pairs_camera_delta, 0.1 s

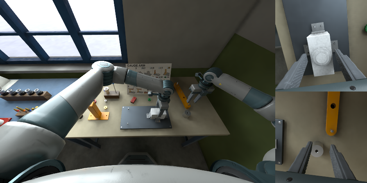R 419 74 711, 0 64 77, 100 -2 1, 46. L 160 147 701, 0 64 77, -2 -77 64, 72. Base. Head 0 50. Camera 735, 0 -64 -77

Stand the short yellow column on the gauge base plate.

R: position x=+0 y=+0 z=+0 rotation rx=+0.0 ry=+0.1 rz=+0.0 | L: position x=-40 y=-33 z=-40 rotation rx=-0.1 ry=+0.3 rz=+0.4 | base forward=+0 left=+0 turn_left=+0.0 | head pan=-0.1 tilt=+0.0
